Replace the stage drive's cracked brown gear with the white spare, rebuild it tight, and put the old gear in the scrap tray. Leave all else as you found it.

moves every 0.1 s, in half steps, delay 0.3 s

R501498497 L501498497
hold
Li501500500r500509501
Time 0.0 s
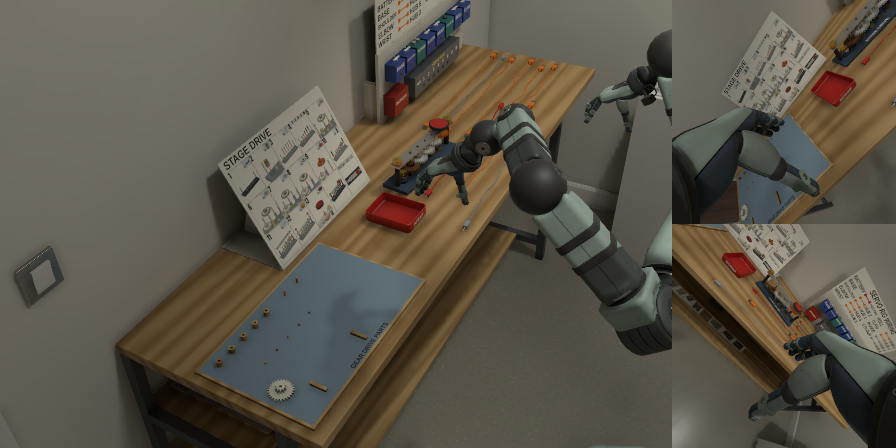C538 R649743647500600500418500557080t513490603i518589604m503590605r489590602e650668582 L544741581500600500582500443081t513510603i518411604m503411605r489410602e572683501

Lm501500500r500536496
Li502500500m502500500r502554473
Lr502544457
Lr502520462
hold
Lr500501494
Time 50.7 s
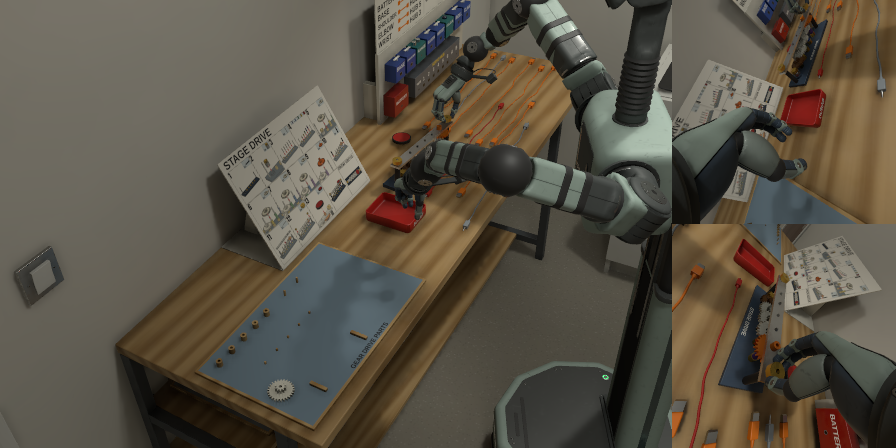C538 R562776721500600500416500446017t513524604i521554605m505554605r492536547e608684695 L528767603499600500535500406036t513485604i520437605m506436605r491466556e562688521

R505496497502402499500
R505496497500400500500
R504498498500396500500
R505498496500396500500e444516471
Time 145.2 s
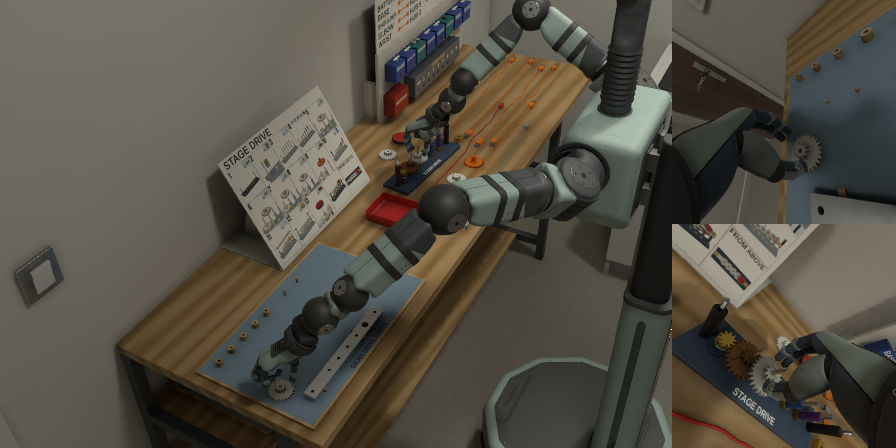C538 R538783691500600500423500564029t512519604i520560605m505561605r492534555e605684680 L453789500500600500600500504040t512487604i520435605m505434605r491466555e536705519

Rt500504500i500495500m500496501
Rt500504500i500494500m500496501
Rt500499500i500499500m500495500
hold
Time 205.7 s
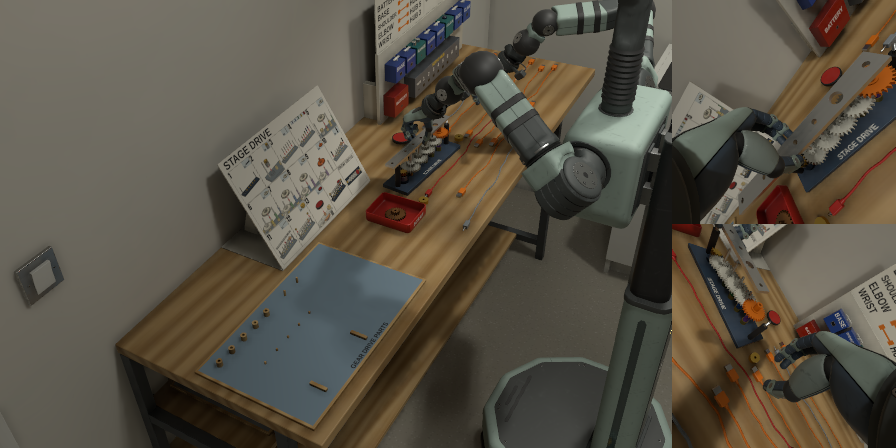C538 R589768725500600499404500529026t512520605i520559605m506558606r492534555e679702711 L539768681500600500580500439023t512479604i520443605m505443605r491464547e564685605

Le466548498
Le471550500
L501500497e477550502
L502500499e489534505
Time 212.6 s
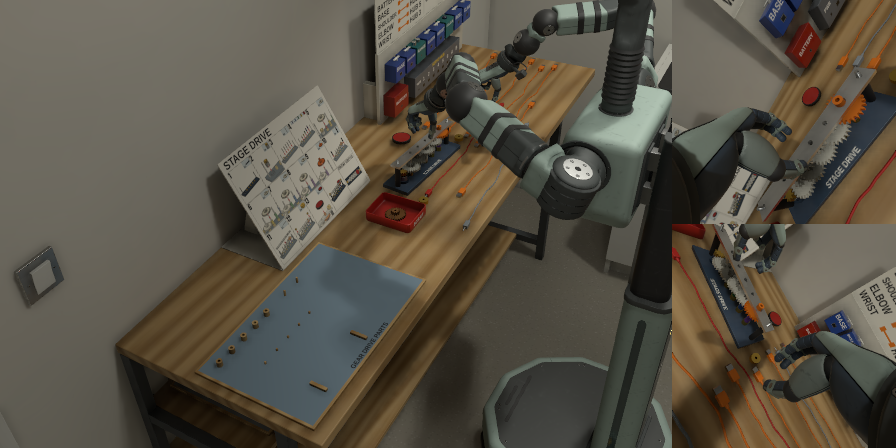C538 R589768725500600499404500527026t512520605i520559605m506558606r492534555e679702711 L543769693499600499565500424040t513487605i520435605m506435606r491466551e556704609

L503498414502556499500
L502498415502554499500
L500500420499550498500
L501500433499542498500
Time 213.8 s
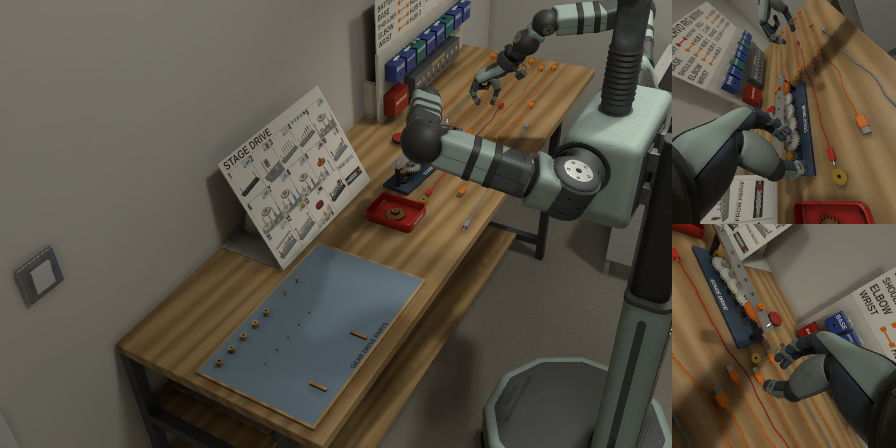C538 R589768725500600499404500527026t512520605i520559605m506558606r492534555e679703711 L542766661500600501490501401040t513487605i520435605m506434606r491466555e531700569

B496501529
B495501544
B493502556
L500498496500500500500 B492502565
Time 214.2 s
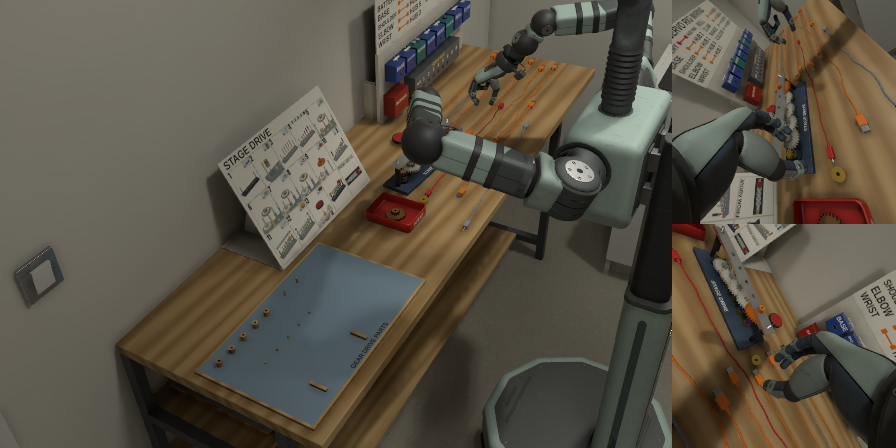C538 R587768724500600499403500526026t512520605i520559605m506558606r492534555e677703711 L541766659500600501491501400040t513487605i520435605m506434606r491466555e532700567

B491502571
B491502572
B492502570
B493501564
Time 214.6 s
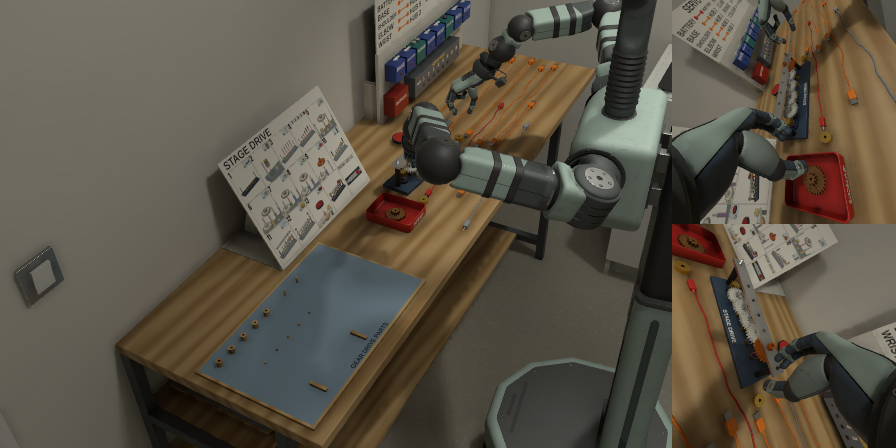C538 R568767711500600499401500510026t512520605i520559605m506558606r492534555e659703713 L533766640500600501507501400040t513487605i520435605m506434606r491466555e539700547

B493501556
B495501543
B497501529
B498501513
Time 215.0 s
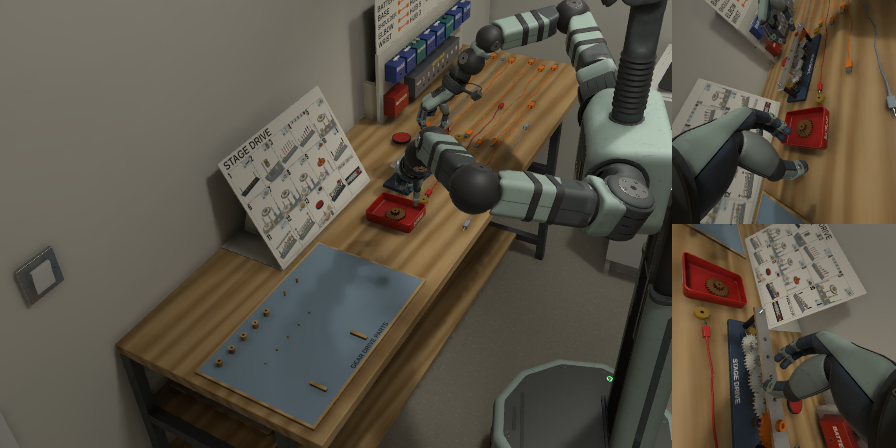C538 R547767690500600499401500489026t512520605i520559605m506558606r492534555e636703711 L528766613499600501528501404040t513487605i520435605m506434606r491466555e552700524

L502500499
hold
hold
hold
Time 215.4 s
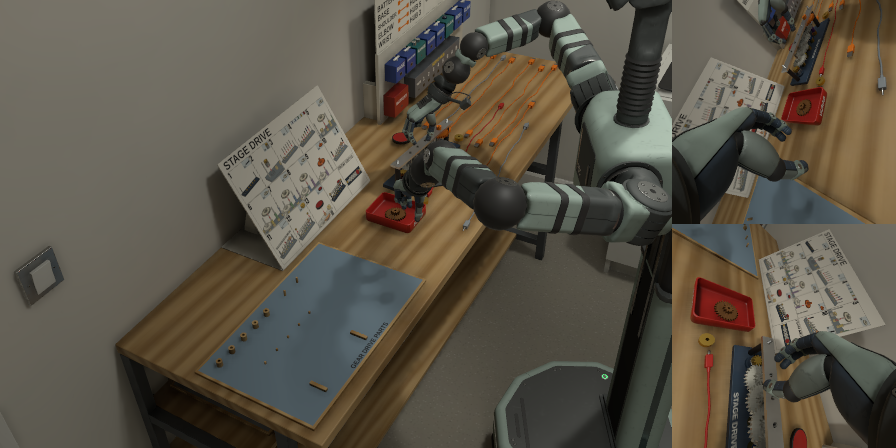C538 R539767679501600500402500480026t512520605i520559605m506558606r492534555e625703709 L527766601499600501537501407040t513487605i520435605m506434606r491466555e560700515

hold
R503486470500512500500t500498500i500502500m500502500
R502476439500526500500t500495500i500505500m500505500
R502482411500532500500
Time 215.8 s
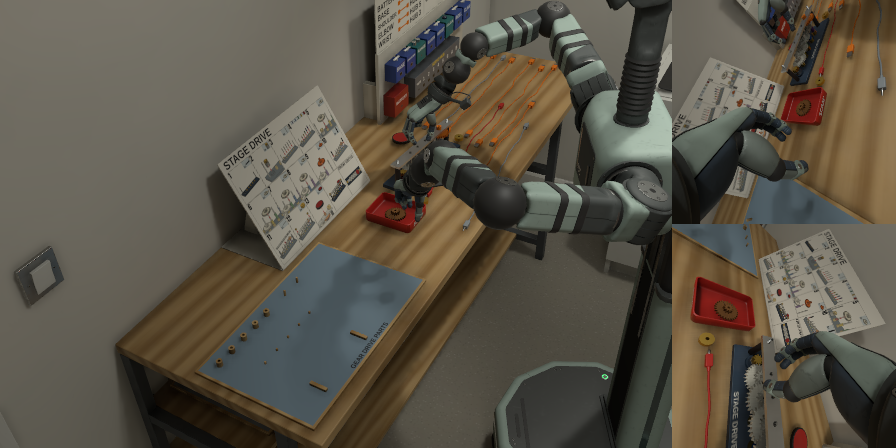C538 R539768679500600499402500480026t512520605i520559605m506558606r492534555e626703709 L528766601499600501537501407040t513487605i520435605m506434606r491466555e560700515

R503500394502536499500
R504534410500538500500
R501568433499540503500
R502588466498538501500
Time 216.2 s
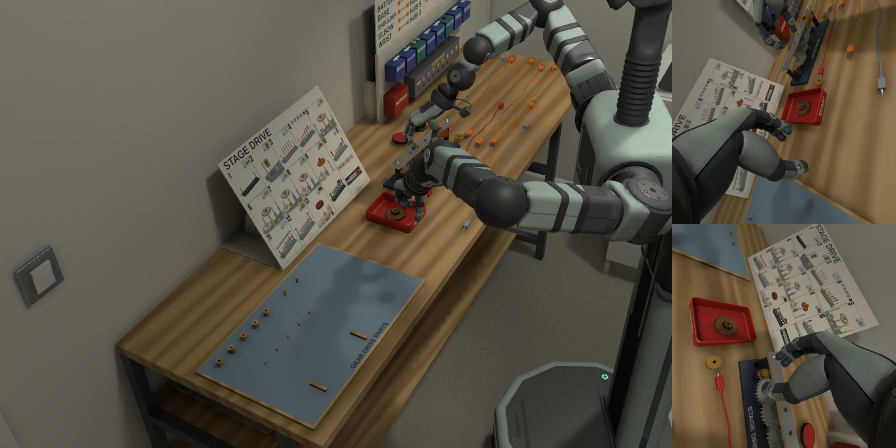C538 R539765666501600500400501498035t512516605i520563605m506563606r492534555e619694704 L528766601499600500537501407040t513487605i520435605m506434606r491466555e560700515

R503594488500534500500e408530446
R504588498500530500500
R502572499498524501500
R502540499499514503500
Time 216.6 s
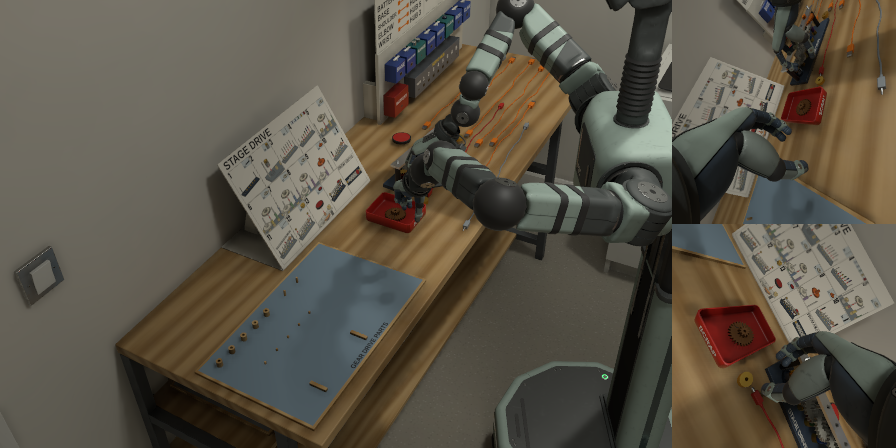C538 R539780654501600500404501527036t512515605i520564605m506563606r492534555e598686689 L527766601499600501537501407040t513487605i520435605m506434606r491466555e560700515

hold
hold
hold
hold
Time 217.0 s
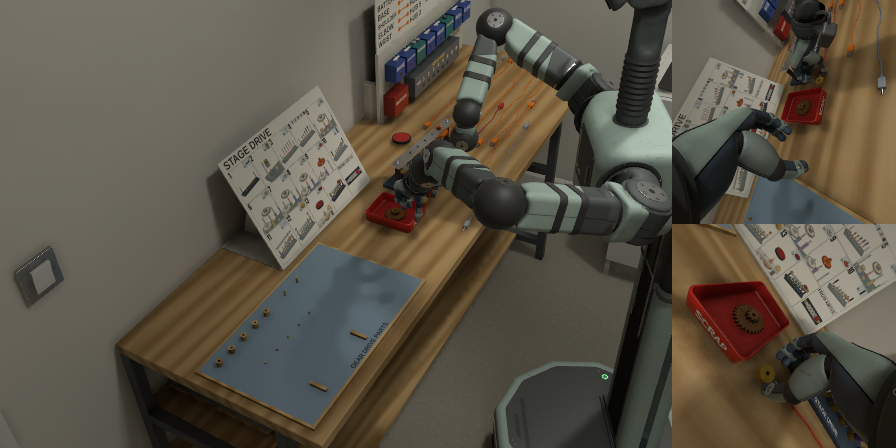C538 R539793654500600500408500540036t512515605i520564605m506563606r492534555e585693681 L527766601499600501537501407040t513487605i520435605m506434606r491466555e560700515

hold
R501498497
R501498497
hold
hold
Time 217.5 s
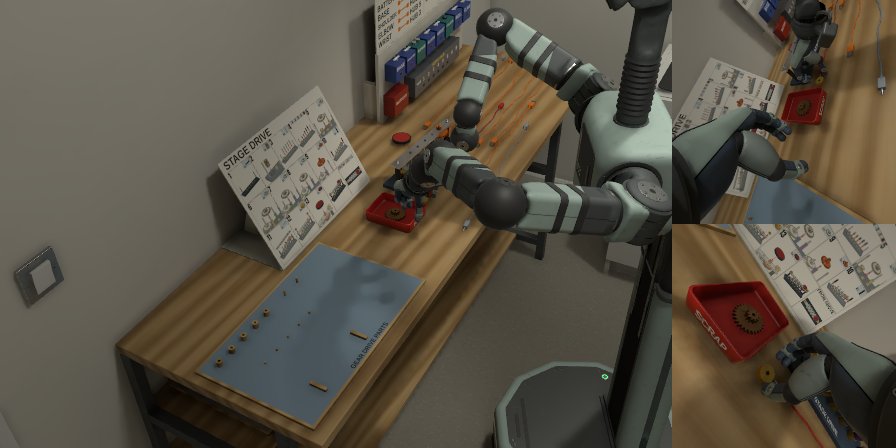C538 R539792654500600500408500540036t512515605i520564605m506563606r492534555e585693681 L527766601499600501537501407040t513487605i520435605m506434606r491466555e560700515

R501508497t500506500i500496500m500496500
R501518497502500499500t500507500i500495500m500494500
R502524499t500507500i500495500m500494500
R502520499t500506500i500495500m500494500
R502512499t500505500i500495500m500494500
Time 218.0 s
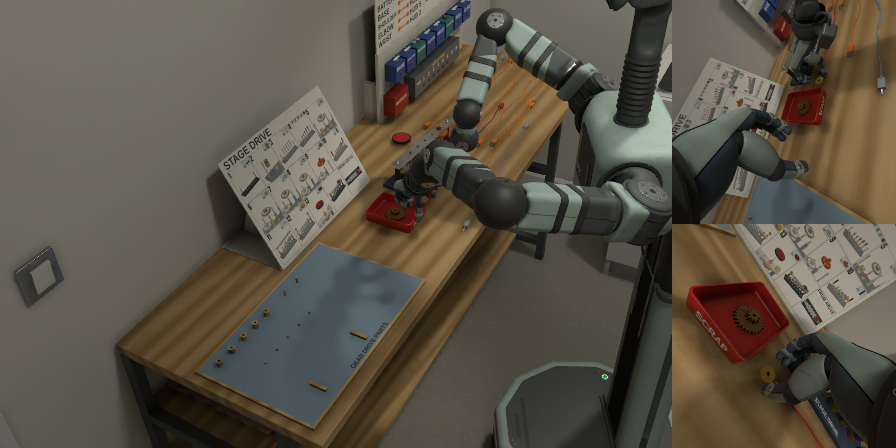C538 R539793654500600500408500540034t512516605i520563605m506562606r492534555e584694681 L528766601499600501537501407040t513487605i520435605m506434606r491466555e560700515

Rt500502500i500495500m500494500
Rt500500499i500494500m500500499
Rt501508498i500497499m499496498
Rt502516496i499496498m499494497r500500498
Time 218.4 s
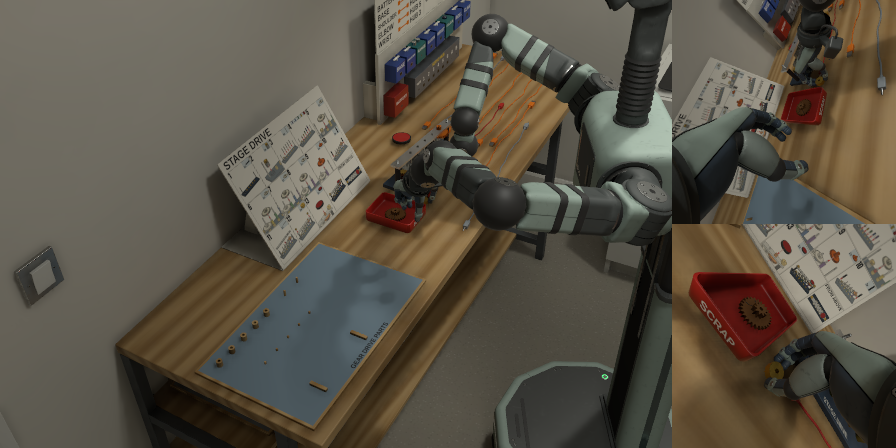C538 R539797654500600501408500540021t512523605i520556605m506555606r492534555e582696680 L527766601499600501537501407040t513487605i520435605m506434606r491466555e560700515

hold
Ri499495498r500500497
R502496499t501513496i499494498m500494498
R502480499500490500500r500500498
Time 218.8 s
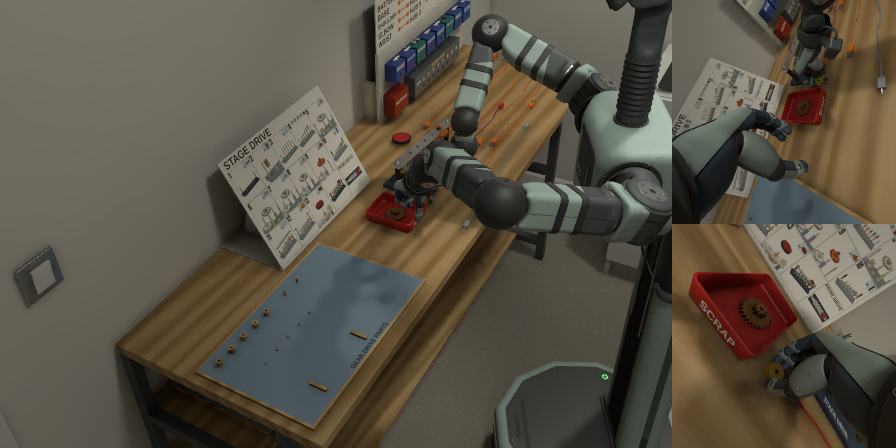C538 R539797654500600501408500540018t512523605i520555605m505554605r492534555e582696680 L528766601499600501537501407040t513487605i520435605m506434606r491466555e560700515

R502462499500476500500r500500498
R504454500499452498500e563466548
R504452500499430498500r500500498e580466557
R502450499498416501500i499493498r500500498e588486564
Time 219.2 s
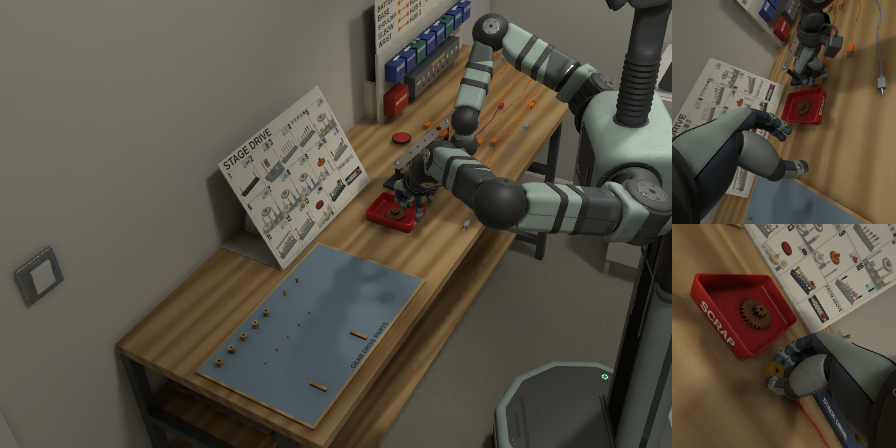C538 R539796654500600501407500537018t513524605i520556605m505554605r492534552e584695681 L527766601499600501537501407040t513487605i520435605m506434606r491466555e560700515

R501452497498412501500t501515495i499492498m500492497r500500498e579506558
R499452498500410500500t501516495i499491498r500501498
R499450498501408502500t501517495m500491497
R502452499501410502500
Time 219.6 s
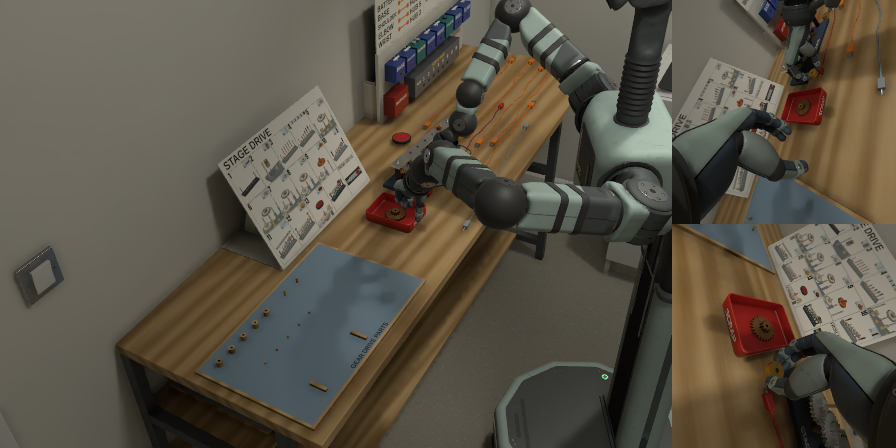C538 R539786654501600500400501492018t513524604i520556605m505554605r492534550e600690693 L528766601499600501537501407040t513487605i520435605m506434606r491466555e560700515

R502452499500412500500r500501499
R499456503499410498500
R495462504499410498500
R490474511500412500500
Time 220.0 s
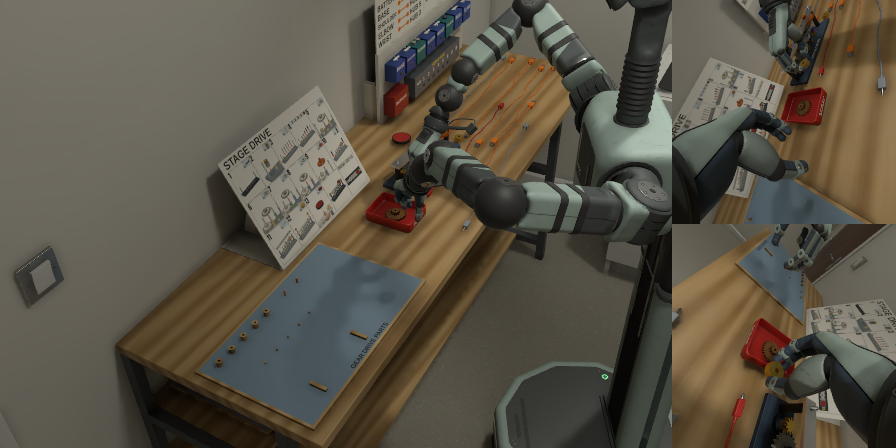C538 R539776654500600500427500432017t512525604i520555605m505554606r492535548e609690698 L527766601499600501537501407040t513487605i520435605m506434606r491466555e560700515

R484480517500412500500
R480488523500412500500
R477492526500410500500
R475494527499412498500
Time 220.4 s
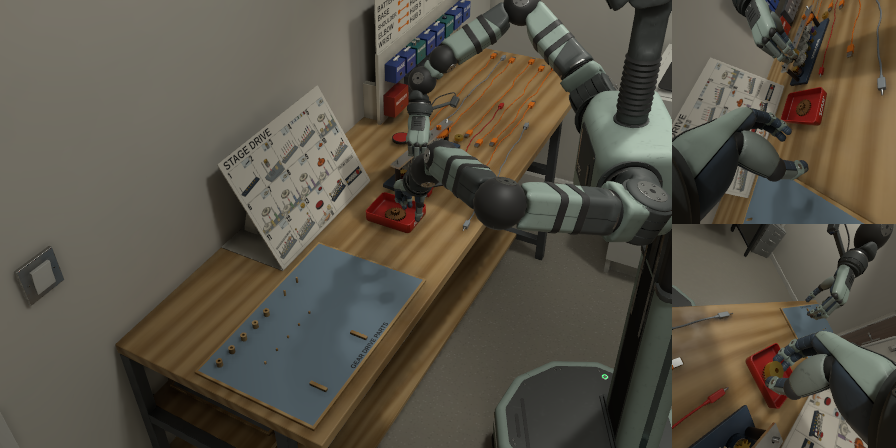C538 R537768656500600500485500401017t512525605i520555605m505554606r492535547e600685690 L528766601499600501537501407040t513487605i520435605m506434606r491466555e560700515

R473496531502412499500
R473498531502414499500
R473498531500412500500
R476504529500412500500
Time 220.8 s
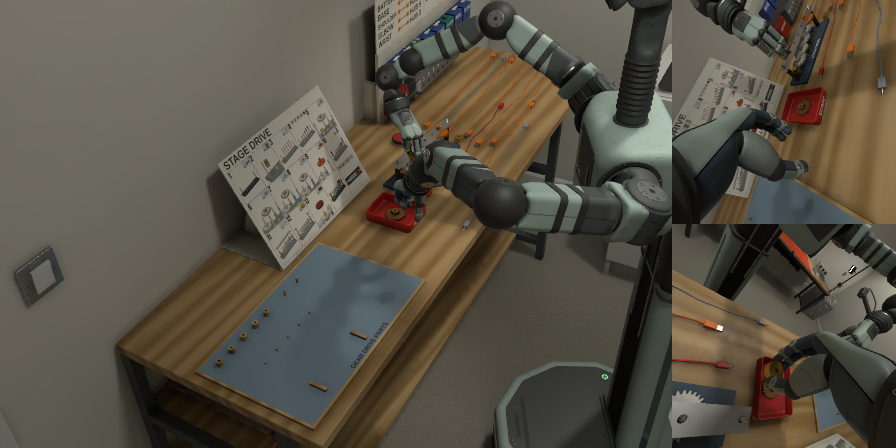C538 R531766662500600500550500413017t512525605i520555605m505554606r492535547e583688675 L527766601499600501537501407040t513487605i520435605m506434606r491466555e560700515

R479510526501412502500
R489518514501424502500
R498526505502444499500
R504520500502468499500
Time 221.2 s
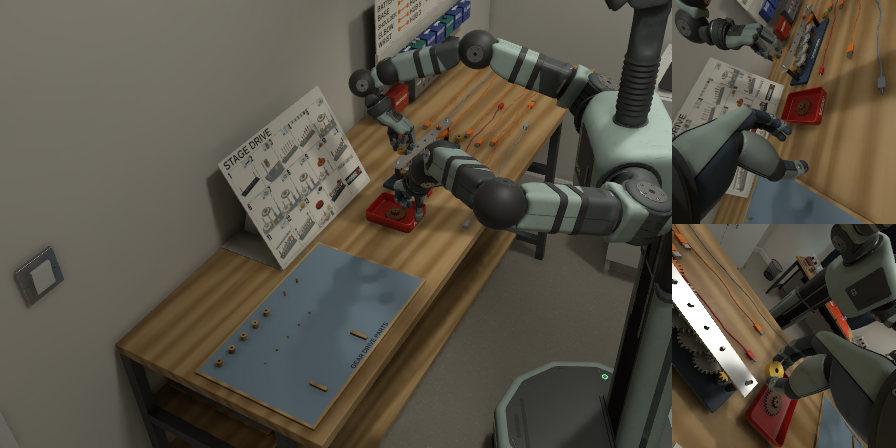C538 R525767669500600500592500462017t512525605i520555605m505554606r492535547e571700663 L527766601499600501537501407040t513487605i520435605m506434606r491466555e560700515

hold
hold
hold
hold
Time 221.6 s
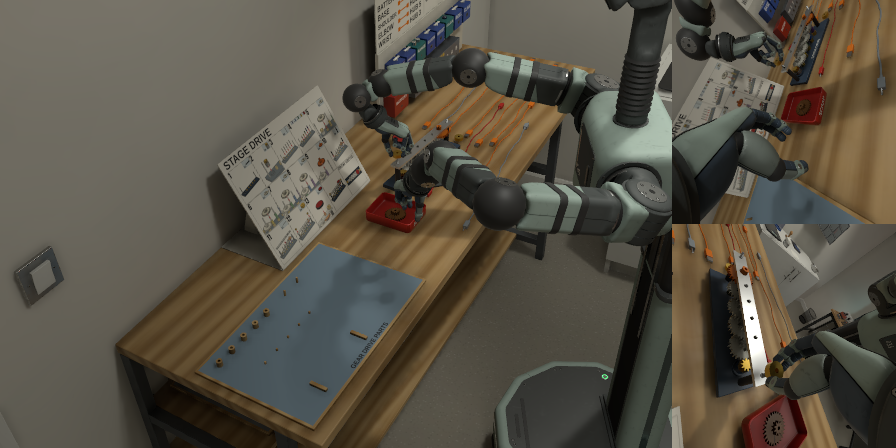C538 R523771671501600500600499504017t512525605i520555605m505554606r492535547e568707657 L528766601499600501537501407040t513487605i520435605m506434606r491466555e560700515

R504498498
R505498497
hold
R506498499
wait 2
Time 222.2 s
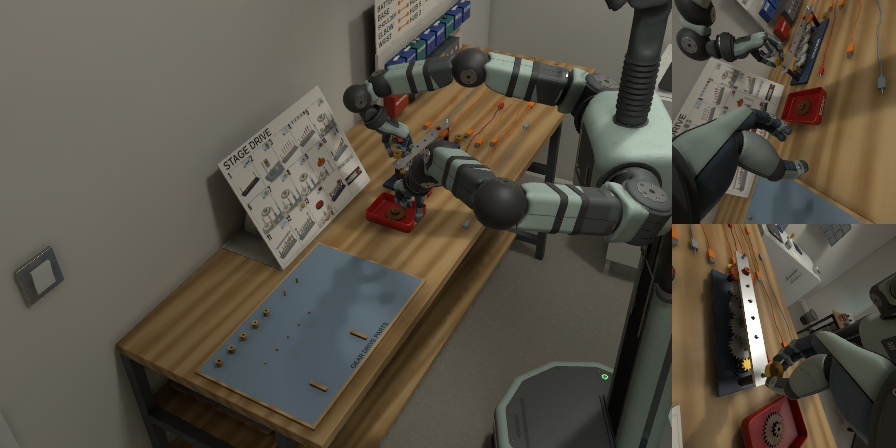C538 R523771671500600500600500505017t512525605i520555605m505554606r492535547e568706657 L527766601499600501537501407040t513487605i520435605m506434606r491466555e560700515

R503502496495500503500
R503506496491500504500
R504510498493500503500
R504510498i498491497r500501500
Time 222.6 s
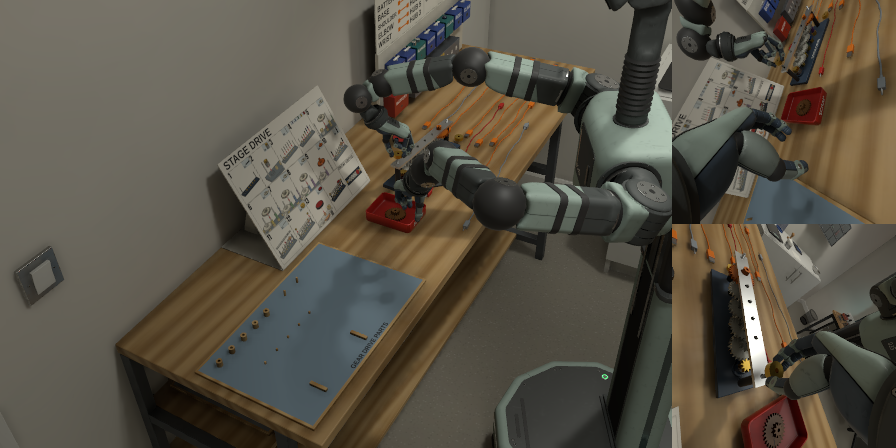C538 R523771671500600500600500505017t512525605i520555605m505554606r492535547e568706657 L528766601499600501537501407040t513487605i520435605m506434606r491466555e560700515

R504506498
hold
hold
hold
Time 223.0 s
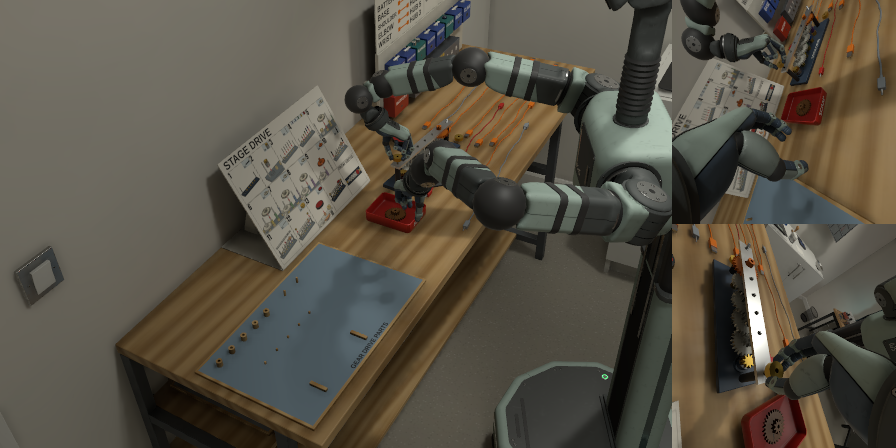C538 R523774671498600496600502504017t512524605i520555605m505554606r492536547e568707658 L528766601499600501537501407040t513487605i520435605m506434606r491466555e560700515

R506504499
R506508499500506500500
R504506498502542499500
R504502498502582499500
R504500500502602499500
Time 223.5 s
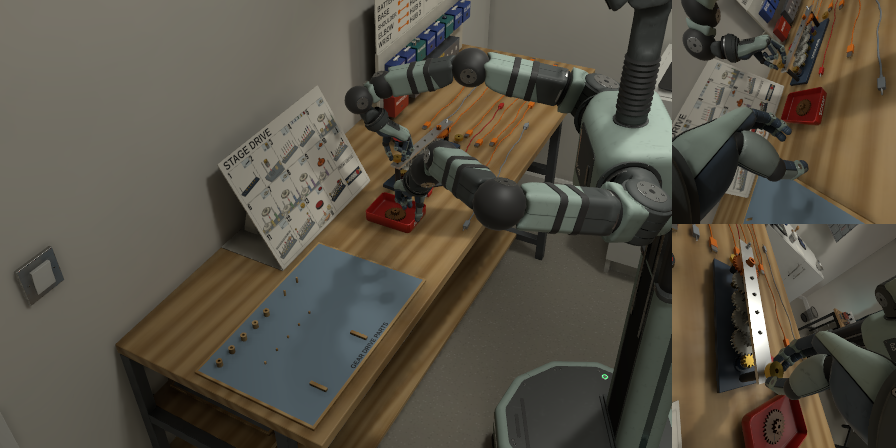C538 R523774671498600496600502505017t512524605i520555605m505554606r492536547e568707658 L528766601499600501537501407040t513487605i520435605m506434606r491466555e560700515

R504500500501608497500
R504500500503608496500
R504500500503606496500
R504500500501606497500t504518494
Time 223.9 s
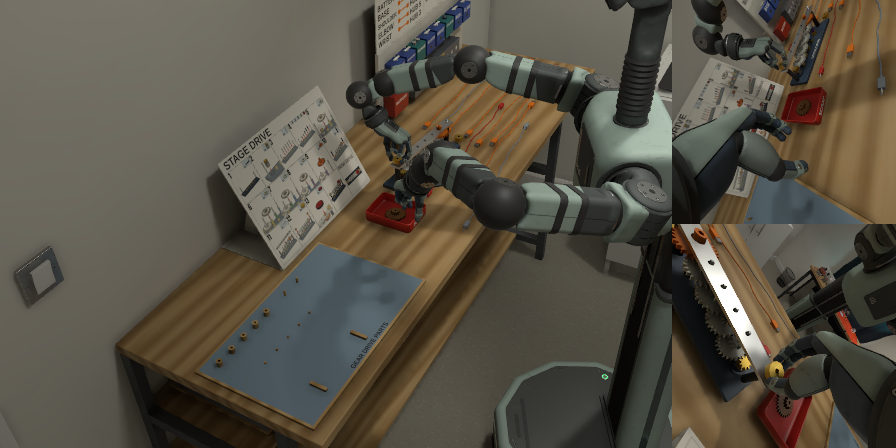C538 R523775671497600498590501456017t511524605i520554605m505553606r492536547e570708665 L528766601499600501537501407040t513487605i520435605m506434606r491466555e560700515

R504500500499606498500
R504500500499606498500
R504500500499608498500e579486573
R506500499500608500500
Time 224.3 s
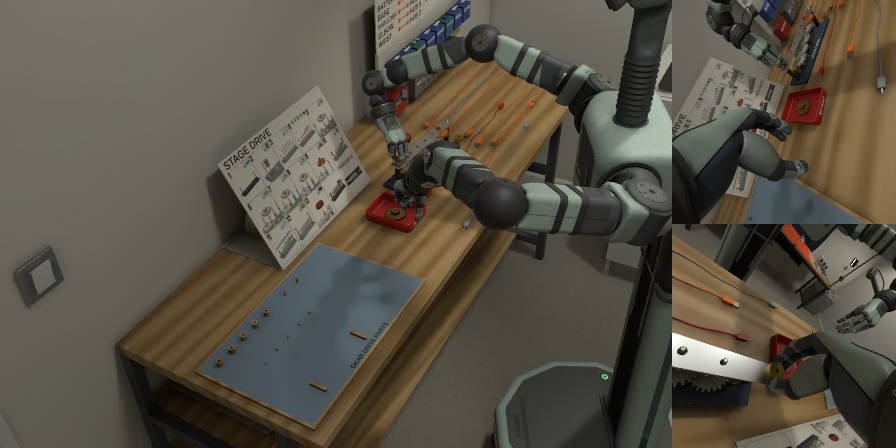C538 R523775671499600501531501405017t511524605i520554605m505553606r492536547e580700679 L527766601499600501537501407040t513487605i520435605m506434606r491466555e560700515

R506500499500606500500
R504500498500606500500
R504500498500606500500
R505500497500608500500t505517494
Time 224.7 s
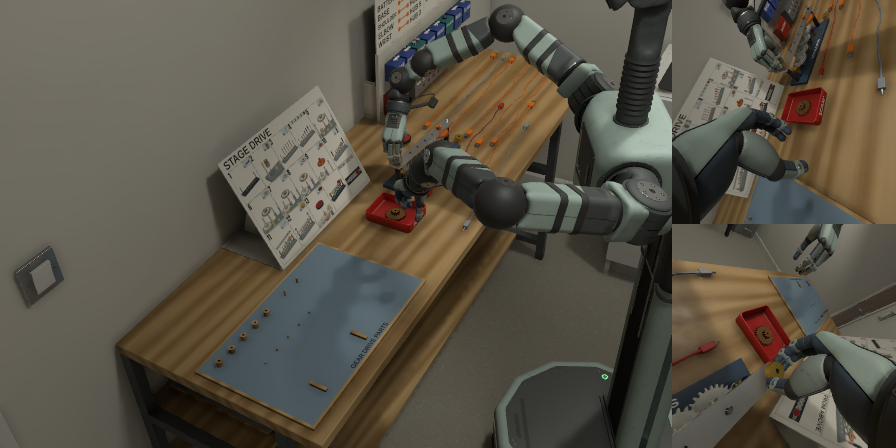C538 R523776671500600500455500411017t511524604i520554605m505554606r492536547e597696694 L528766601499600501537501407040t513487605i520435605m506434606r491466555e560700515

R505500497502606499500e490486487
R504500498502604499500
R503500496500602500500
R503500496500602500500
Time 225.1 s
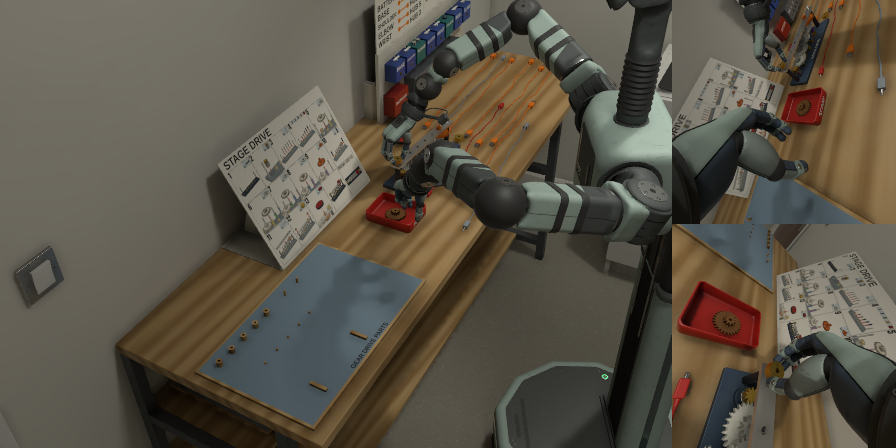C538 R523776671500600500405500468017t511525604i520555605m505554606r492536547e606695699 L528766601499600501537501407040t513487605i520435605m506434606r491466555e560700515

R503500496502602499500
R501500497502602499500
R504500498502606499500e417500387
R504502498502608499500t501517495e427500371
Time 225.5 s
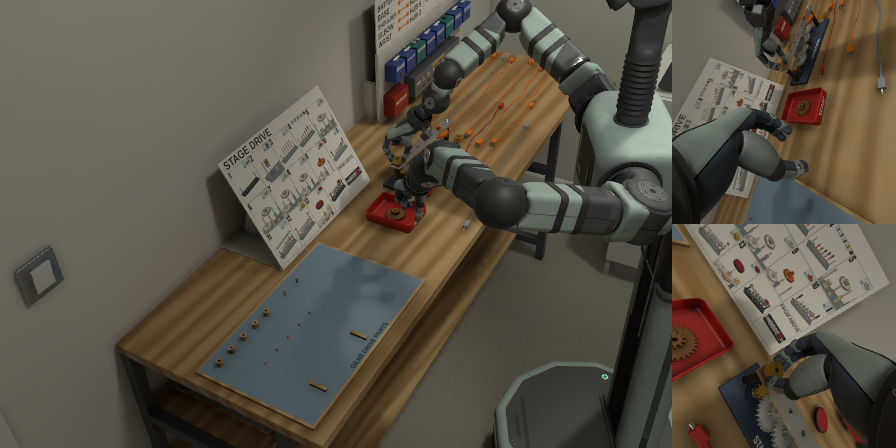C538 R524776671501600499410501543017t513525604i520555605m505553606r492536547e595689689 L528766601499600501537501407040t513487605i520435605m506434606r491466555e560700515

R502502499502606499500e438506361
R503500501502606499500e448524368
R504500503502604499500e454548380
R504500503503598501500e460568397
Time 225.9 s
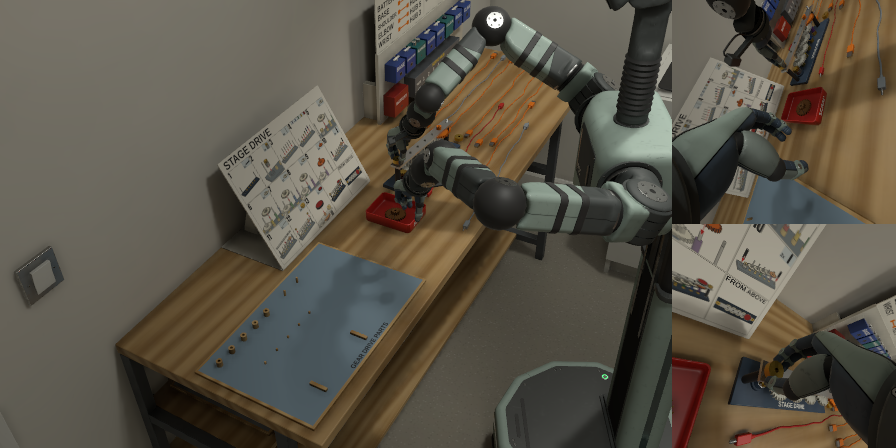C538 R524776671501600499466501594017t514524604i520555605m505553605r492536547e579687665 L527766601499600501537501407040t513487605i520435605m506434606r491466555e560700515

R504500503501588502500e466582419
R504500503498582501500e473592440
R503500501498582501500e477594462
R503500501500582500500
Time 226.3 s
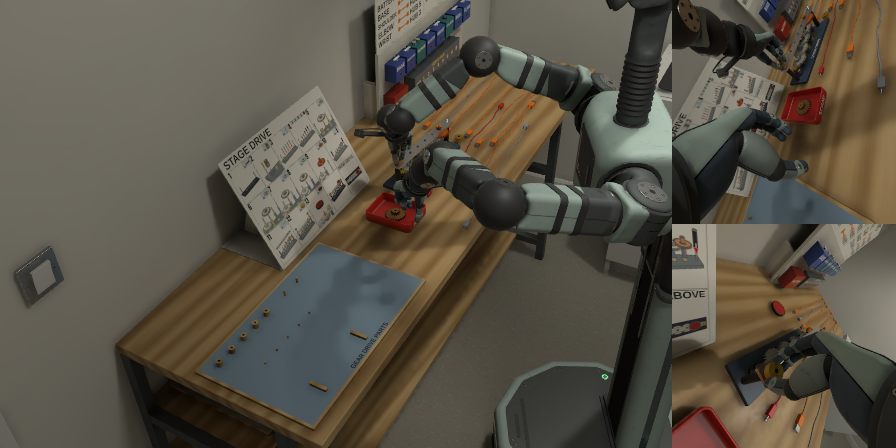C538 R523775671500600500541499591017t512523605i520554605m505552605r492536547e569694640 L527766601499600501537501407040t513487605i520435605m506434606r491466555e560700515

R503500501500588500500t503519494i499493498m500493497e490570534
R503500501500598500500e493546563
R505500502499604498500e499530582
R506500504499606498500e506526586
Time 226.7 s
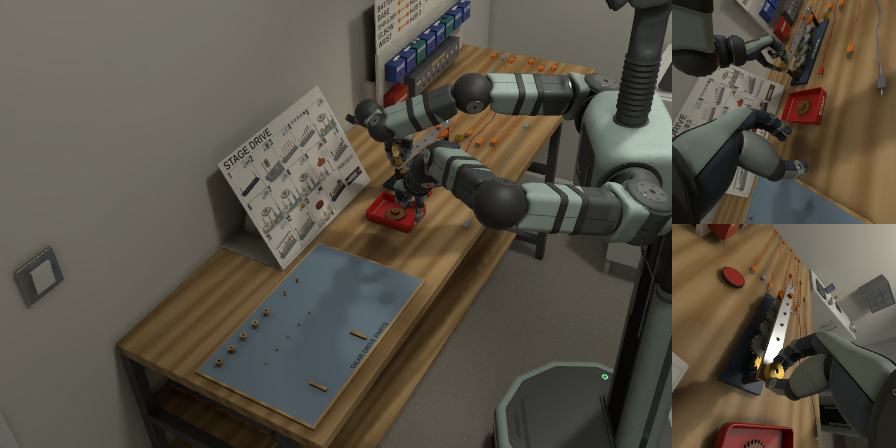C538 R523775670499600500586501550017t511524605i520554605m505553605r492536547e565712632 L528766601499600501537501407040t513487605i520435605m506434606r491466555e560700515

R506500504500604500500e507514574
R506500504500604500500e513496565
R507500501500576500500
R507498501500534500500
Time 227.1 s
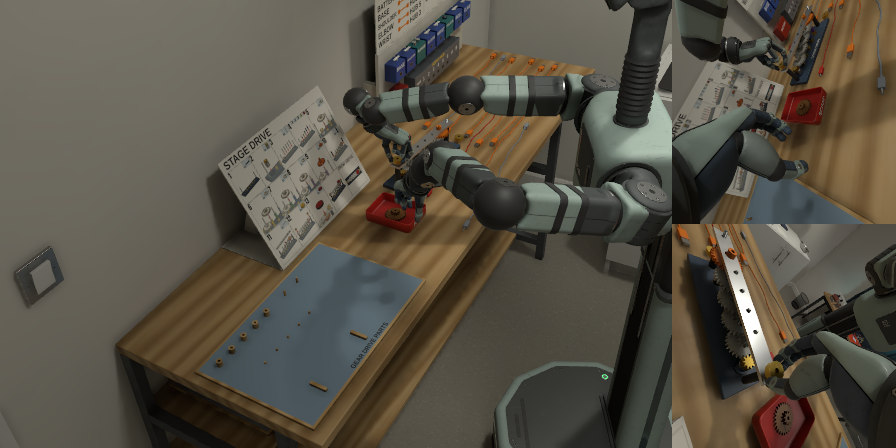C538 R523775670500600500597500478017t512524604i520555605m506553605r492536547e564718647 L527766601499600501537501407040t513487605i520435605m506434606r491466555e560700515

Rt505517494m499491496
hold
Rt505516496m499492497
Rt501507498i499497499m500497499
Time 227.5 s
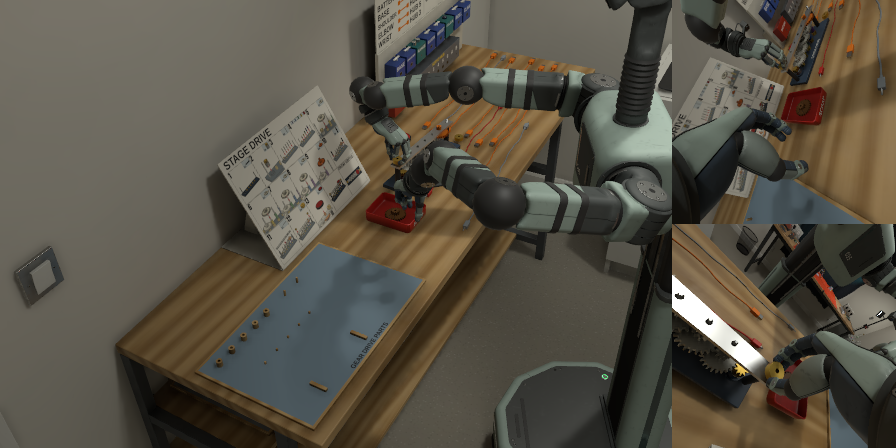C538 R523775671501600500573500431017t511524604i520554605m506554606r492536547e566717656 L528766601499600501537501407040t513487605i520435605m506434606r491466555e560700515

R507500501501498502500t499500500i500501500m501501500
Rt499500500
R506500499500496500500t500499500i500501500m500501500
R504500500500466500500i500501500m500501500
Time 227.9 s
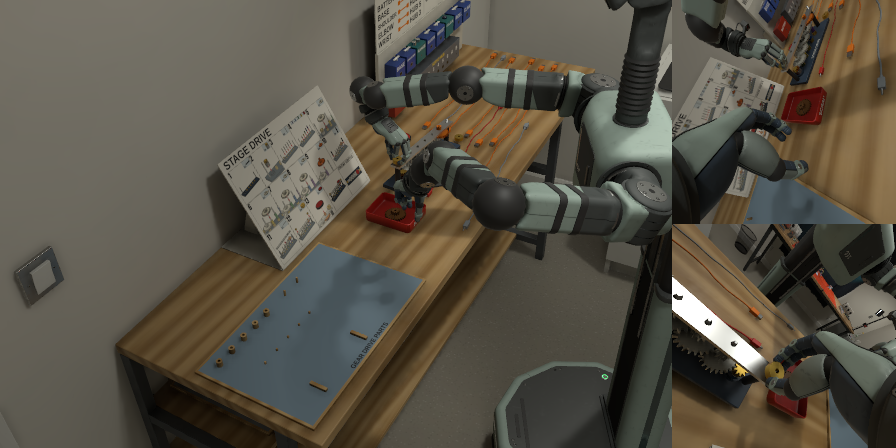C538 R523775671501600500573500431018t512524604i520555605m505554605r492536547e566717656 L527766601499600501537501407040t513487605i520435605m506434606r491466555e560700515

R504500500501426502500t500499500i500502500m500502500
R505498497501402502500t501496500i500504500m500506500r500499501
R505496497500398500500i500504500r500499504
R504496498500396500500m500503500r500498505
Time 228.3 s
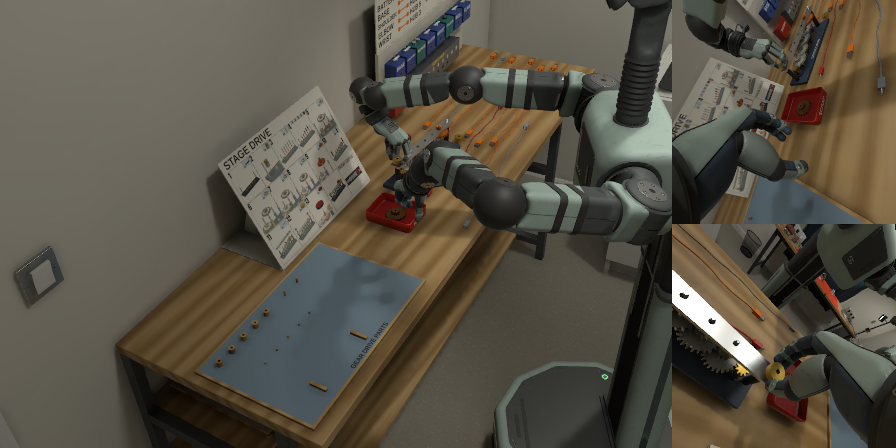C538 R523776671500600500579500439022t511522605i520556605m505556606r492536547e566717655 L528766601499600501537501407040t513487605i520435605m506434606r491466555e560700515

R504496498500398500500t501499500i500501500r500498505
R504496498500398500500t501500500m500499500r500499504
R504498500500398500500i500499500r500500503
R504498500500428500500r500500502
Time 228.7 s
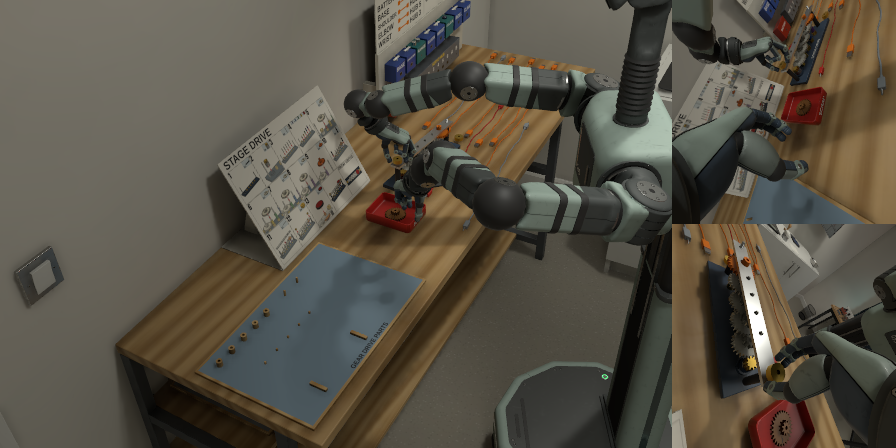C538 R523776671500600500600500510030t511518605i520560605m506561606r492535550e565707643 L527766601499600501537501407040t513487605i520435605m506434606r491466555e560700515

R504498500501470502500
R503500501501494502500
R501500502
Rt500501500m500498500
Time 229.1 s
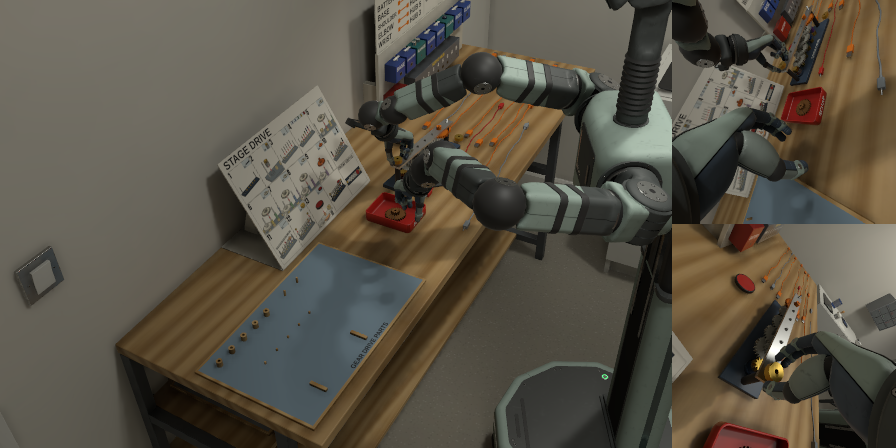C538 R523775671500600500571500570029t512518605i520560605m506560606r492534555e569696628 L528766601499600501537501407040t513487605i520435605m506434606r491466555e560700515

Rt500505500i500497500m500495500
R504498498500502500500i500496500m500494500
Rt500505500i500496500m500494500
R503500501500502500500t500499500i500496500m500494500
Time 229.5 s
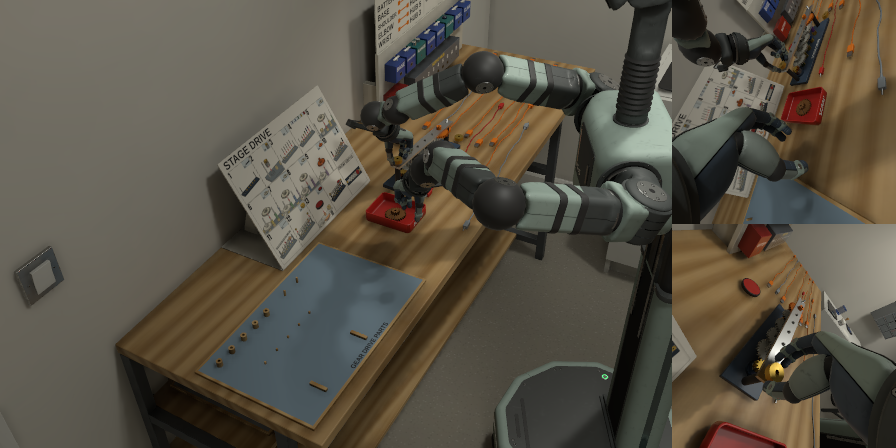C538 R523775671500600500569500572029t512518605i520560605m506560606r492534555e570695628 L527766601499600501537501407040t513487605i520435605m506434606r491466555e560700515

R503500501500504500500i500496500m500498499
Ri500495500
R502500499500502500500t500502499i500499500m500498499
R502498499500504500500t501509498i499498499m500495498
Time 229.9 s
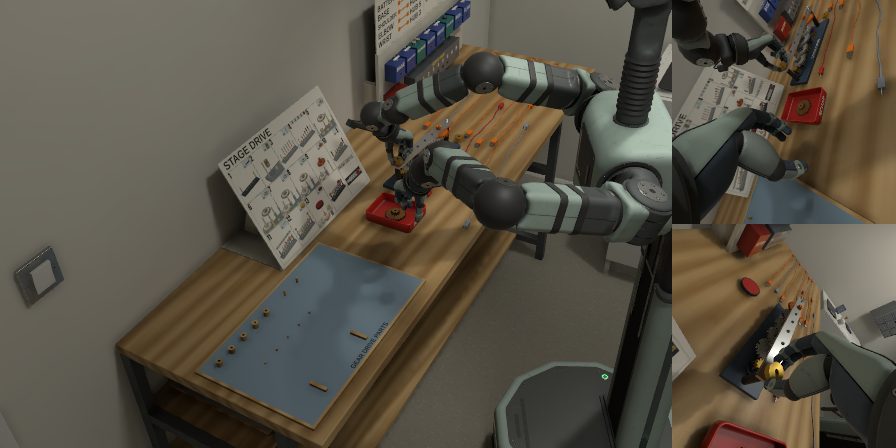C538 R523775671500600500570500572021t512521605i520555605m506554606r492534555e569695628 L528766601499600501537501407040t513487605i520435605m506434606r491466555e560700515

R502498499500532500500t501514497i499495498m499492498r500500497
R502498499500572500500
R503500501500594500500i499494498m499492497
R503500501500602500500t502512497i499493498r500500498
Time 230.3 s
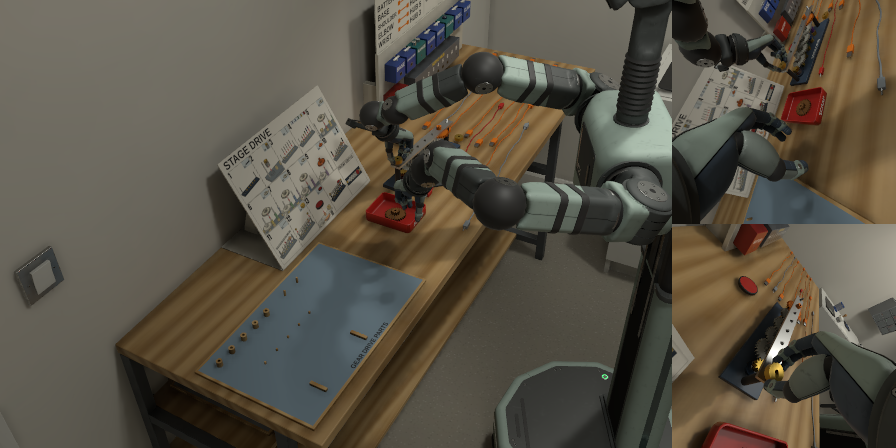C538 R523775671500600500572500570020t512521604i520554605m506553605r492534555e569696628 L528766601499600501537501407040t513487605i520435605m506434606r491466555e560700515

R503498501501602502500t503514496i499492498m500491496r500500498e491568573
R503500501501604502500t503516495m500490495r500500498
R503500501500602500500i499492497r500500498
R504498503500602500500r500500498
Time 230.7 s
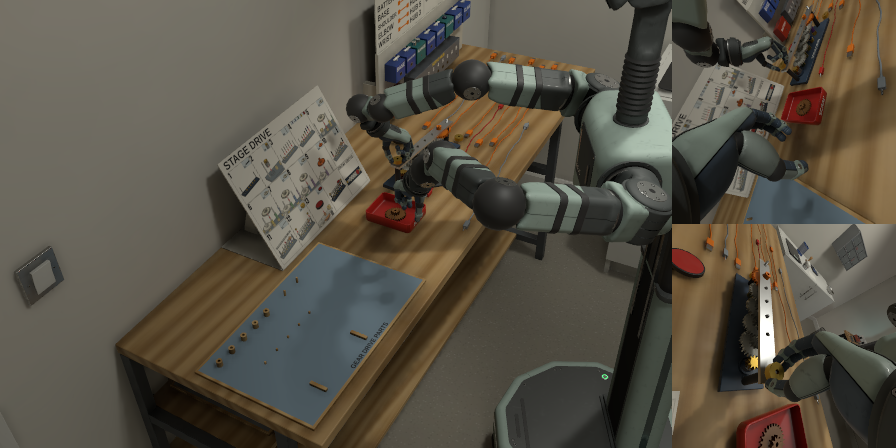C538 R523775671500600500599500515018t511523604i520554605m505553606r492534552e565707641 L527766601499600501537501407040t513487605i520435605m506434606r491466555e560700515

R504498503500572500500i498491497r500501498e508512536
R505498502500532500500
hold
Rt503515496r500501499
